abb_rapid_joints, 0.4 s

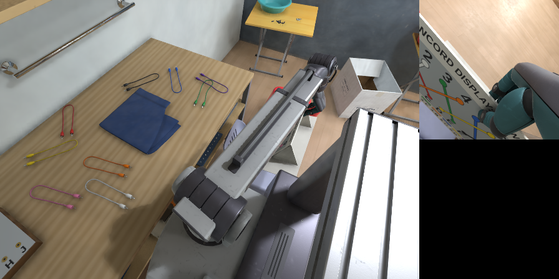R joints 100 95 96 -14 -89 68, -78 -585 879, 37 8 -92, -91 -19 -38, 0, tips 16 39 122, 22 52 120, 3 49 123, -13 47 119, -27 48 106. Torso joints 560. Base. Head -60 57. Camera -14 108 1526, 27 -47 -84, -87 -50 0
MoveAbsJ [100.3,94.8,95.7,-13.6,-89.2,67.6], vmax, fine, tool0;
g_MoveTo 0.0;
Set_thumb [16.0,38.7,121.7];
Set_index [22.1,51.7,120.2];
Set_middle [2.6,49.2,122.6];
Set_ring [-12.9,46.6,119.3];
Set_little [-26.7,48.0,105.5];
Set_torso [559.8];
Set_base [0.0,0.0,0.0];
Set_head [-60.2,57.3];

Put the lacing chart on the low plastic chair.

MoveAbsJ [101.4,87.7,96.6,-12.0,-82.6,68.3], vmax, fine, tool0;
Set_thumb [19.1,68.8,105.2];
Set_index [19.2,34.5,112.2];
Set_middle [4.2,43.1,119.5];
Set_ring [-11.5,43.8,117.7];
Set_little [-27.3,48.5,106.0];
Set_base [0.2,0.1,0.0];
